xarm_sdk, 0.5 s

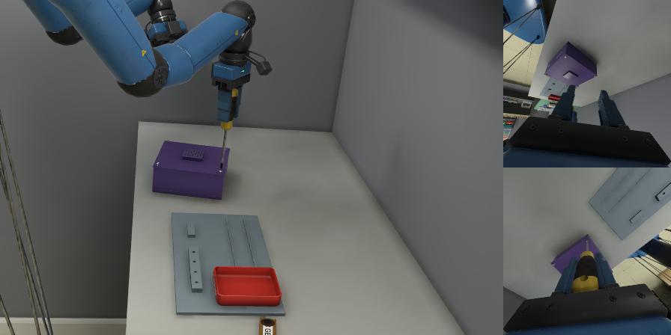R 573 32 224, 0 0 -100, -85 -53 0, 32. L 588 329 247, 11 -59 -80, 99 7 9, 44. Base. Camera -185 -1236 735, 51 76 -40, 85 -51 11
right.set_servo_cartesian([573.5, 31.7, 223.6, 180.0, 0.1, -58.3])
right.set_gripper_position(285)
left.set_servo_cartesian([587.9, 328.9, 246.6, 173.6, 36.2, 90.2])
left.set_gripper_position(400)
base.move(0.0, 0.0, 0.0)

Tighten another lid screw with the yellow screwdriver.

right.set_servo_cartesian([572.6, 31.7, 212.6, 179.9, 0.1, -74.8])
right.set_gripper_position(0)
left.set_servo_cartesian([587.8, 329.0, 246.6, 173.6, 36.2, 90.2])
base.move(0.0, 0.1, 0.0)
